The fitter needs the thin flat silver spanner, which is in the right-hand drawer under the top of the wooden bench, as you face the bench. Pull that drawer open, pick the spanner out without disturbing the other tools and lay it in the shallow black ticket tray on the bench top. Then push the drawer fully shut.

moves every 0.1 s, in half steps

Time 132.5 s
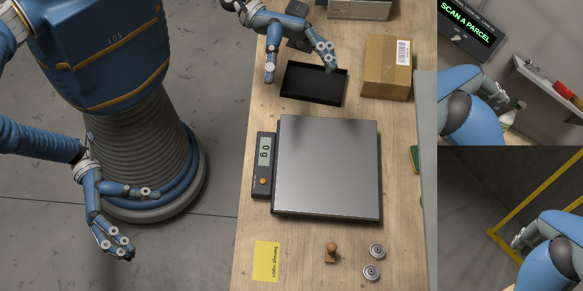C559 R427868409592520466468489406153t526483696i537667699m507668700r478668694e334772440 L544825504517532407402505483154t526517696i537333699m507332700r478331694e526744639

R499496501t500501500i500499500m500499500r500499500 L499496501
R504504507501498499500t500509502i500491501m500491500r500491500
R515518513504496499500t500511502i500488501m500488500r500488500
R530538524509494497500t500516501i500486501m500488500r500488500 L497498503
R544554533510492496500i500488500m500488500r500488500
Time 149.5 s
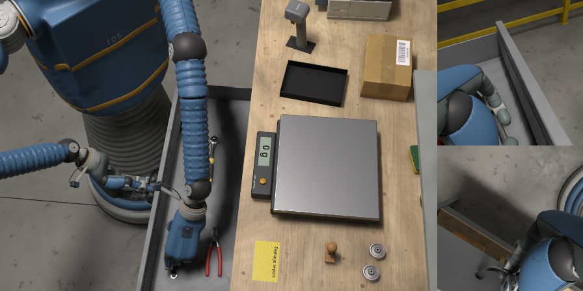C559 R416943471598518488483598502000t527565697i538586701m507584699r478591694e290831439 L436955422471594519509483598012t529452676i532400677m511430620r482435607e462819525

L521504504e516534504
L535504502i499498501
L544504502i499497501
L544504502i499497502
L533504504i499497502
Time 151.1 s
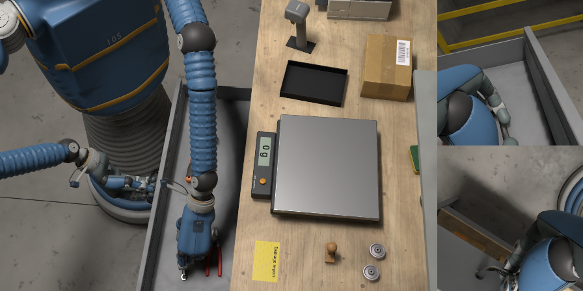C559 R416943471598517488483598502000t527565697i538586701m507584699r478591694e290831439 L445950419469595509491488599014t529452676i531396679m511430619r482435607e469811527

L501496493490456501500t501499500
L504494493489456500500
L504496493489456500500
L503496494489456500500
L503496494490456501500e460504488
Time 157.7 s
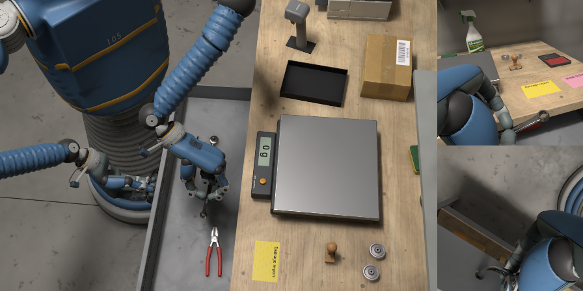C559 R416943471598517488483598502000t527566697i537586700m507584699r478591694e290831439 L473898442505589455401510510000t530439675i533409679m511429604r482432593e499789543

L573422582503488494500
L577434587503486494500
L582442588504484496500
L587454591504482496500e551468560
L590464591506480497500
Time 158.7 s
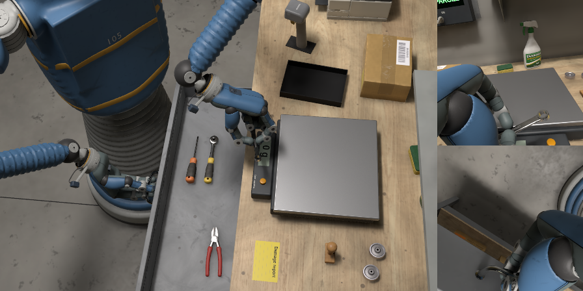C559 R416943471598517488483598502000t527566697i536586700m507584699r478591694e289831439 L512883482518591462402513484000t530439675i533409679m511429604r482432593e522772573

L598502591507474501500
L597504592507474501500
L596504591507474501500
L594504592507474501500
L597502592507474499500e532512561
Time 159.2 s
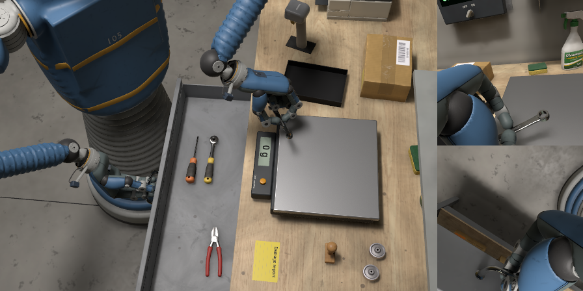C559 R416943471598517488483598502000t527566697i536586700m507584699r478591694e289831440 L534885502523593470407512466000t530439675i533409679m511429604r482432593e532772589

L596502594507474499500
L593504597508474500500
L584508599507474501500
L577510604508476503500
L569512609510478501500e522516565
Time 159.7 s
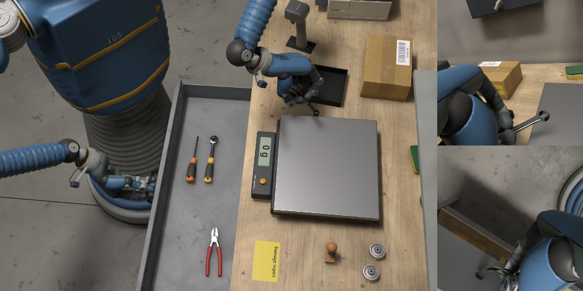C559 R416943471598517488483598502000t527566697i536586700m507584699r478591694e289831440 L554887524526594479414512450000t530439675i533409679m511429604r482432593e538773606

L563514615513478501500e521518564
L552518618513480501500
L545520619514480503500
L535520618514482503500
L526520612514484503500
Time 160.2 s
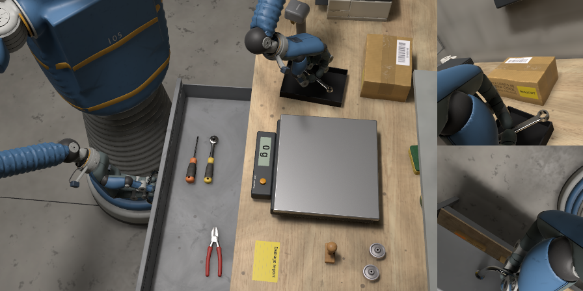C559 R417943471598518488483598502000t527566697i536586700m507584699r478591694e289831440 L565892551525596491422515440000t530439675i533409679m511429604r482432593e543776624

L516516593511486503500
L511512568510490501500
L505504537e504512507
hold
L497496503
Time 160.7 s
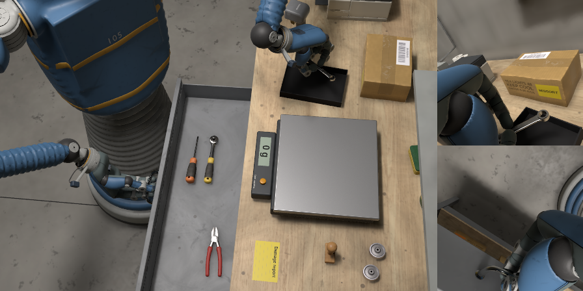C559 R417943471598518488483598502000t527566697i536586700m507584699r478591694e289831439 L567895563524597497425517436000t530439675i533409679m511429604r482432593e544779633

hold
hold
hold
hold
L496496499
hold
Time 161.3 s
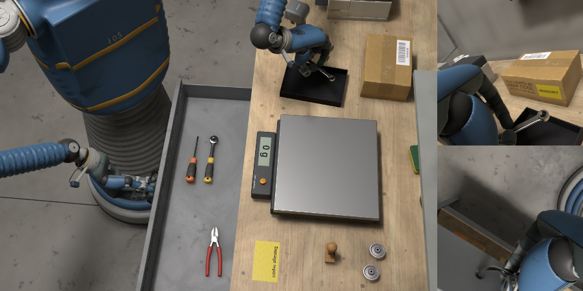C559 R417943471598518488483598502000t527566697i536586700m507584699r478591694e289831439 L567895562524597498425517436000t530439675i533409679m511429604r482432593e544779632

hold
hold
L494516500500498500500
L493538499
L492564497500498500500
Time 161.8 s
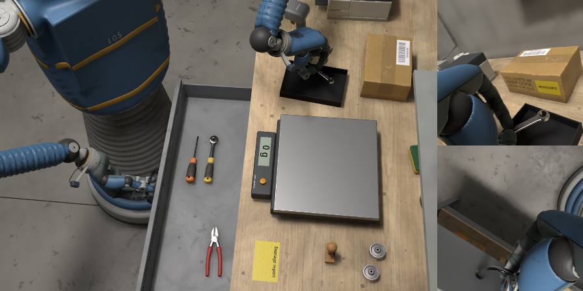C559 R417943471598518488483598502000t527566697i536586700m507584699r478591694e289831439 L566899562524597498425517436000t530439675i533409679m511429604r482432593e544780629

Ri499482493m501495497r501497499 L494572497499498499500
L494568500
L496556501
L497542503499500501500
L497534503t501498500i500502499
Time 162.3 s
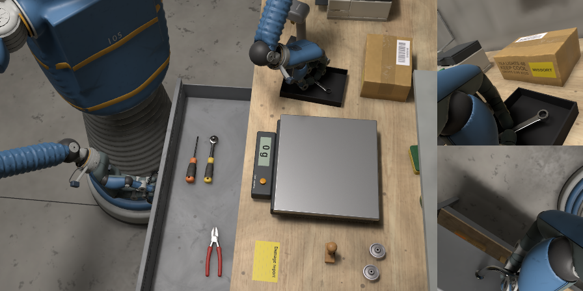C559 R417943471598518488482598501000t527566697i536586700m508583698r479591694e289831439 L565913562524597498426517435000t530439675i533409679m511429604r482432593e545787621

L497522503t500499500i500501500
L499508501t500501500i500499500
Lt500502500i500498500
Lt500504500i500496500
Lt500505500i500495500
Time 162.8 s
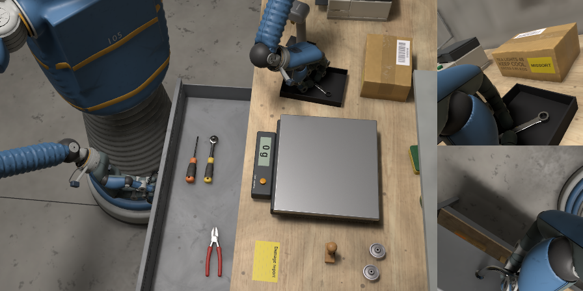C559 R417943471598517488483598501000t527566697i536586700m508583698r479591694e289831440 L565916562524597498426517435000t530442676i533406679m511429604r482432593e545788621

Lt499506500i499495500m500501507r500502506
Lm500500510r500501509
Lm500501511r500502510
Lm500500508r500501507
Lm500500504r500501505
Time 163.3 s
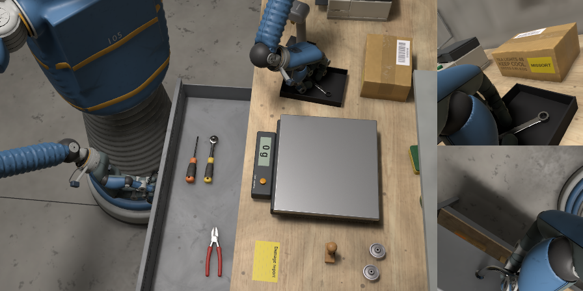C559 R417943471598517488483598501000t527566697i536586700m508583698r479591694e289831440 L565916562524597498426517435006t529447676i532402679m511430617r482435604e545788621

Lm500500503
hold
hold
R521496499t502511496i500491497m500498499r500499500 L499480501e500500503
R548496495t500499500i500499500m500499500r500499500 L499464501
R586496491t500498500i500502500m500502500r500502500 L499440501
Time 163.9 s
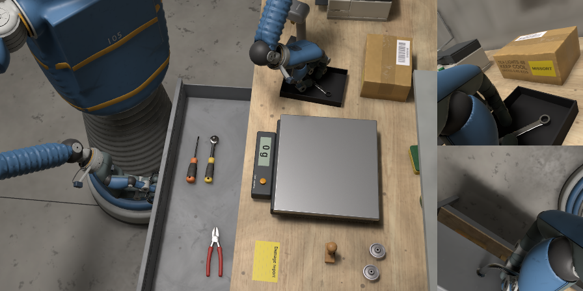C559 R420943471598517488483598502000t527567696i536587701m508583698r479590694e292831439 L565912561524597497426517435005t529447676i532402679m511430619r482435606e545787622

R615496485t500495501i500504500m500505501r500505500 L500426503
R639494481t500493501i500505499m500506500r500506500 L504416501499500499500
R644496481t500482502i500511500m500513501r500511500 L510414501497500497500
R643494482t501476502i500514500m500514501r500510500 L516416504494500494500e493470535
R640492482t501473503i501509500m499511501r499505500 L518420507493500493500e494474542
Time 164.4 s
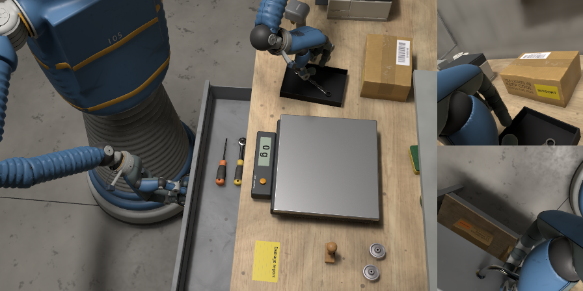C559 R449944467598517488483599502018t527556696i536600700m508598699r479603694e318832435 L567894561526596495426516435005t529447676i532402679m511430619r482435606e544779631

R640488482t500475503 L521426507492502491500e494482542
R640490482t500480502 L524428507493502490500e496486541
R640492482t499485502 L525432506492502489500e494488537
R640492482t499490502 L524438504492502489500
R637490482t499492502 L520448503492500491500
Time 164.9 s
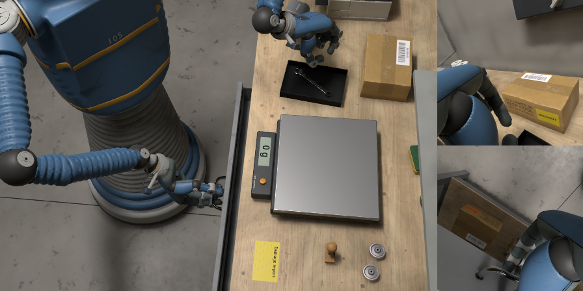C559 R479944464598516488484599502036t527540698i537602700m507601699r478602694e345831437 L574879562532594488426517435005t529447676i532402679m511430619r482435606e542775643

R630488484t499495502 L514460503494500494500
R609490485t499497502 L506474503
R585492489t499498501
R559494492t499499501 L496494501500500497500
R542496495t499501500
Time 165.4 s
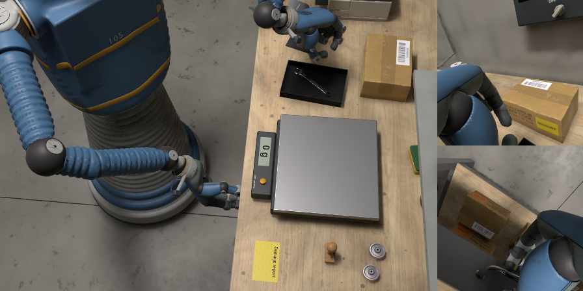C559 R500944461598517488483599502034t526542699i537602700m507601699r478602694e365828443 L575876562534593486426517435005t529447676i532402679m511430619r482435606e541774646

R535494496t499501500
R535492496t499500500
R527492499t500498501
hold
Rt501494501
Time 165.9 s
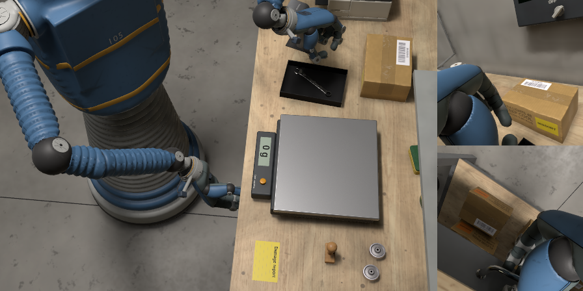C559 R504944460598515488485599502025t526550698i537602700m507601699r478602694e368830444 L575876562534593486426517435005t529447676i532402679m511430619r482435606e541774646

Rt501492501
hold
R500492500t501491501
R482490501t501490501e513474501
R455490505e492474491
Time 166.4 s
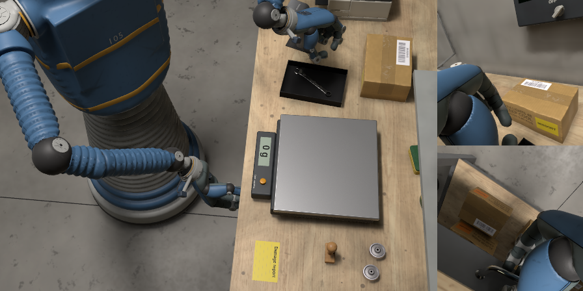C559 R503944461598516488484599502027t527549698i537602700m507601699r478602694e368830444 L576876562534593486426517435005t529447676i532402679m511430619r482435606e541774646

R417488509t500490501e455476477
R388486515t499491501e428488470
R378476516t499498500e414484467
R385466515t500506499e415482471 L497496500
R412462511t500508499
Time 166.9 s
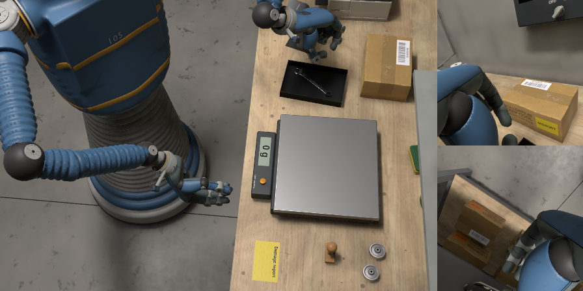C559 R480938463598518488482598502032t526543698i537602700m507601699r478602694e352825438 L575875562534593486426517435005t529447676i532402679m511430619r482435606e541774646

R436470510
R466482505
R483494503
L496496501
hold
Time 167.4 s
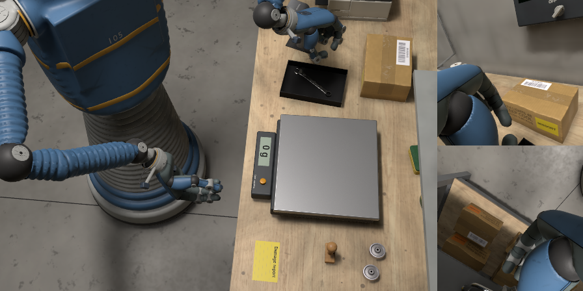C559 R475936464598518488482598502028t527548698i537602700m507601699r478602694e345822436 L575876562534593486426517435005t529447676i532402679m511430619r482435606e541774646

R494498500
hold
hold
R496496501 L497496500
hold
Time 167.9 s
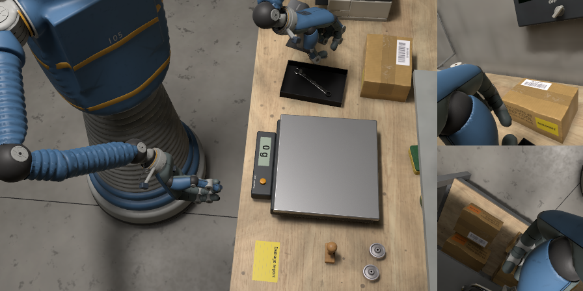C559 R474936464598518488483598502028t527548698i537602700m507601699r478602694e345823435 L575876562534593486426517435005t529447676i532402679m511430619r482435606e541774646

hold
hold
hold
hold
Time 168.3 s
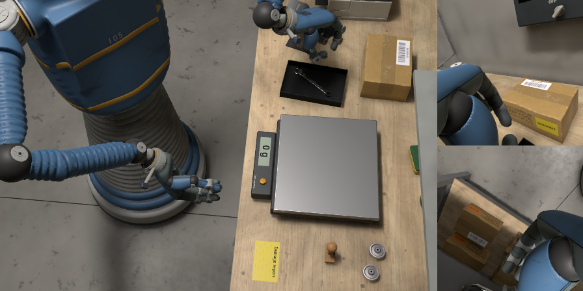C559 R474936464598518488483598502028t527548698i537602700m507601699r478602694e344822435 L575876562534593486426517435005t529447676i532402679m511430619r482435606e541774646

hold
hold
hold
hold
hold
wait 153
done
